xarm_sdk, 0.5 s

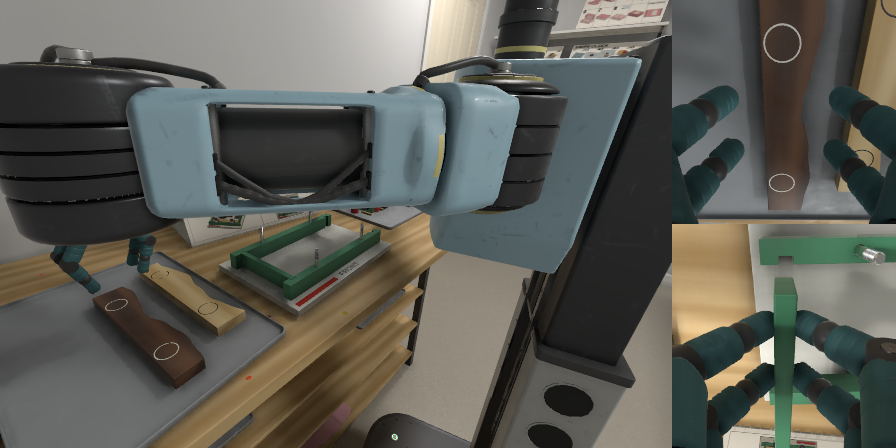R 329 -190 133, 1 1 -100, 22 98 1, 5, tips 19 -10 129, 19 11 130, -19 10 130, -19 -11 130. L 563 298 108, 0 -1 -100, -18 -98 1, 51, tips 19 33 131, 19 -34 131, -19 -34 131, -19 34 131. Base. Camera 76 522 376, 38 -84 -39, -90 -43 4
right.set_servo_cartesian([329.5, -189.6, 133.2, 179.4, 0.7, 167.3])
right.set_gripper_position(36)
right.move_thumb(18.7, -9.9, 129.4)
right.move_index(18.6, 11.0, 130.1)
right.move_middle(-18.6, 10.1, 130.4)
right.move_ring(-18.6, -10.9, 129.9)
left.set_servo_cartesian([563.3, 298.3, 108.3, 179.7, -0.1, -10.2])
left.set_gripper_position(387)
left.move_thumb(19.0, 33.3, 130.7)
left.move_index(18.6, -33.8, 130.6)
left.move_middle(-18.6, -33.7, 130.6)
left.move_ring(-18.6, 33.9, 130.7)
base.move(0.0, 0.0, 0.0)

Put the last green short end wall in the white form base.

right.set_servo_cartesian([325.4, -184.7, 96.6, 178.7, 0.5, 168.7])
right.set_gripper_position(0)
right.move_thumb(18.6, 18.3, 110.6)
right.move_index(18.6, -30.6, 95.7)
right.move_middle(-18.6, -32.2, 95.0)
right.move_ring(-18.6, 29.8, 96.6)
left.set_servo_cartesian([563.2, 298.0, 108.4, 179.7, -0.1, -10.2])
left.set_gripper_position(390)
left.move_thumb(19.0, 33.5, 130.4)
left.move_index(18.6, -34.0, 130.5)
left.move_middle(-18.6, -34.1, 130.7)
left.move_ring(-18.6, 34.3, 130.7)
base.move(0.0, 0.1, 0.0)
